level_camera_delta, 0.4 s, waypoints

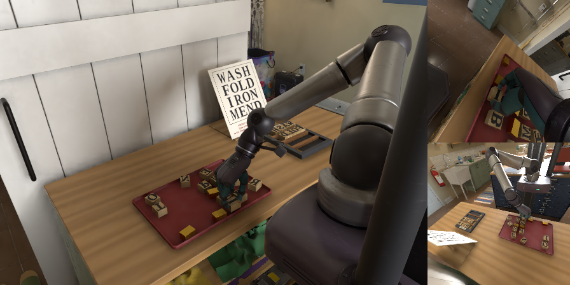R 35 596 719, 0 100 0, -79 0 -61, 17, tips 15 25 124, 14 70 125, 6 43 69, -10 40 61, -21 40 55. Base. Camera 636, -2 49 87, 100 3 0

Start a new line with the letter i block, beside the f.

R500476500500500500485t501514496i502486497m500500495r500501496l500501497 B500500500
